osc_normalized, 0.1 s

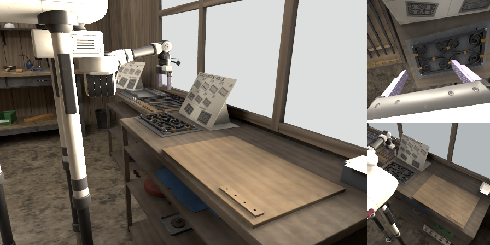R 689 403 202, 0 1 -100, 2 -100 -1, 110. Base. Camera 34 -1001 434, 47 84 -28, 87 -49 1

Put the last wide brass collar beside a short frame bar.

[0.003, -0.014, -0.008, 0.000, 0.000, 0.000, -1.00, 0.000, 0.000, 0.000]
